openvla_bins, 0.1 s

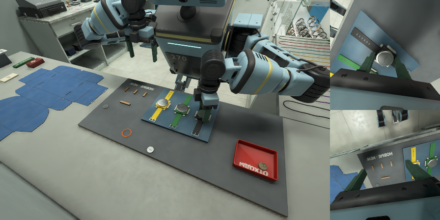R -98 -239 680, 5 70 71, 89 29 -35, 110. L 153 11 603, 5 70 71, 4 71 -70, 55. Base. Camera 493, -5 -70 -71

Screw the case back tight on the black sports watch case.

128 128 128 128 128 128 255 128 128 128 127 114 114 140 128 128 128
